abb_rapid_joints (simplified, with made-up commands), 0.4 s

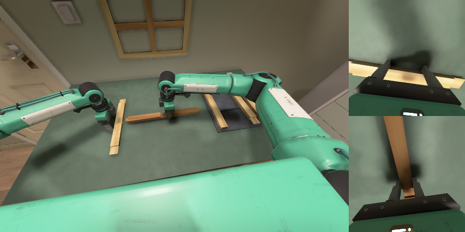R joints 79 25 -88 104 -101 90 -13, 532 -39 836, 0 0 -100, -100 -3 0, 31. L joints 78 55 -90 111 80 -84 147, 532 269 816, 0 0 -100, 100 0 0, 90. Torso joints 562. Base. Head -9 53. Camera 129 -9 1345, 60 -9 -80, -15 -99 0
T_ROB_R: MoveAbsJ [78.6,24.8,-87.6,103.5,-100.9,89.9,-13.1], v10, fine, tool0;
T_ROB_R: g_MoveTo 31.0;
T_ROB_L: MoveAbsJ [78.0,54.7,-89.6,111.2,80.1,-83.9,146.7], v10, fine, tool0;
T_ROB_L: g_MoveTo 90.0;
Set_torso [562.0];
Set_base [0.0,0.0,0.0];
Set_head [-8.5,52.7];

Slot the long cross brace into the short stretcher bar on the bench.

T_ROB_R: MoveAbsJ [77.3,23.5,-88.3,102.9,-102.3,89.0,-10.9], v50, fine, tool0;
T_ROB_R: g_MoveTo 1.5;
T_ROB_L: MoveAbsJ [77.9,54.8,-89.6,111.2,80.1,-83.8,146.7], v10, fine, tool0;
